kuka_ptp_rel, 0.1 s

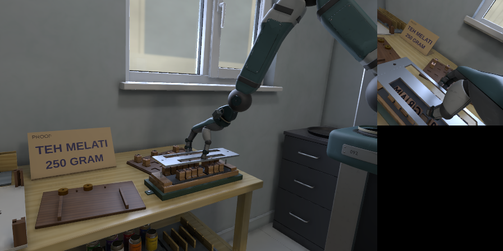R joints 63 33 125 -18 23, 314 -445 100, 25 3 -97, 15 -99 1, 55, tips 15 12 125, 21 83 125, 4 81 125. Torso joints 626. Base. Camera 813 213 365, -56 -80 -20, -82 56 5

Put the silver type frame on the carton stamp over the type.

PTP_REL {A1 -0.07, A2 0.85, A3 -0.36, A4 -0.30, A5 -0.16}
GRIP(40.6)
